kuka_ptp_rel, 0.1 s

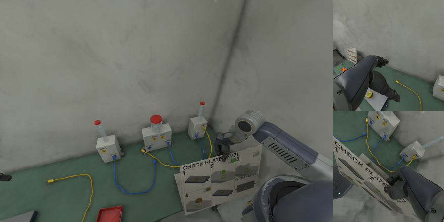R joints 94 76 -84 116 76 -89 16, 326 -365 270, -42 -3 -91, 90 5 -42, 0, tips 16 41 124, 21 53 125, 5 52 124, -12 50 121, -27 49 109. L joints 84 55 -48 124 39 -93 57, 440 420 422, 47 -12 -87, -62 -75 -23, 96, tips 15 12 123, 21 -106 124, 4 -106 125, -13 -107 122, -28 -104 102. Torso joints 699. Base. Camera 115 -27 774, 76 -24 -61, -30 -95 0

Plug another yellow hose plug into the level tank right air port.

R: PTP_REL {A1 -1.63, A2 -0.39, A3 -0.41, A4 -1.58, A5 -0.80, A6 0.55, A7 0.11}
